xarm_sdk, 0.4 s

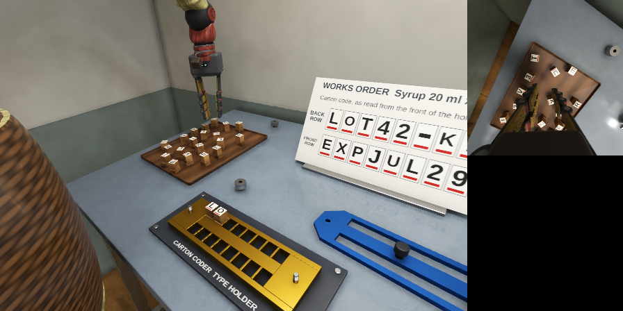R 700 -102 95, -2 0 -100, 16 -99 0, 30. Base. Camera -24 -451 370, 81 33 -49, 32 -94 -9
arm.set_servo_cartesian([700.2, -102.0, 94.9, -180.0, 1.0, 8.9])
arm.set_gripper_position(195)
base.move(0.0, 0.0, 0.0)

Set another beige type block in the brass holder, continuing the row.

arm.set_servo_cartesian([771.5, -69.0, 87.5, -179.9, 0.3, -1.4])
base.move(0.1, 0.0, 0.0)
